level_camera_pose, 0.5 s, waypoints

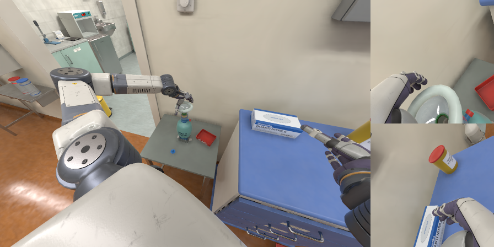R 357 255 196, -5 19 98, 94 33 -1, 96, tips 15 -12 123, 21 106 124, 4 106 125, -13 107 122, -28 104 102. L -6 492 577, -1 100 0, -62 -1 -78, 96, tips 14 27 114, 21 -121 115, 4 -121 116, -13 -122 112, -28 -118 91. Base. Head 46 48. Camera 1530, 0 74 67, 100 0 0
R589564299495519598594533499096t500500500i500500500m500500500r500500500l500500500 L498623394499600500438499422096t500500500i500500500m500500500r500500500l500500500 B500500500 E500500

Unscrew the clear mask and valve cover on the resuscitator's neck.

L498623395499600500403499478096t501500500i500499499m500499500r500501500l500499500 E499499
